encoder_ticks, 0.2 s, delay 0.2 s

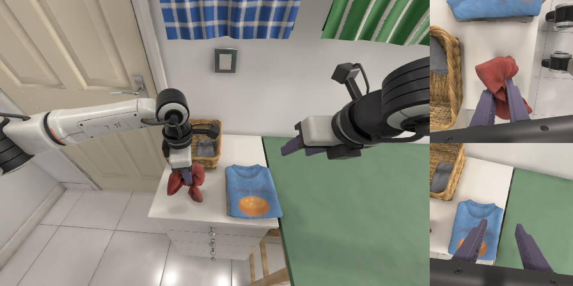R joints 92 61 -76 137 -106 92 74, 429 -217 1038, 49 1 -87, 1 -100 -1, 54. L joints 82 28 -85 104 -98 92 -7, 432 85 912, 2 0 -100, -99 -14 -2, 18. Torso joints 372. Base. Head 0 45. Camera 151 0 1344, 71 0 -71, 0 -100 0
3091,2742,1188,3604,840,3093,2885,54,2978,2368,1082,3226,934,3100,1968,18,372,0,0,2048,2047,2559

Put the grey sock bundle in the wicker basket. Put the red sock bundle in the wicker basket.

3090,2843,1212,3663,867,3085,2851,54,2971,2316,1068,3173,932,3088,1850,17,372,0,0,2048,2046,2557
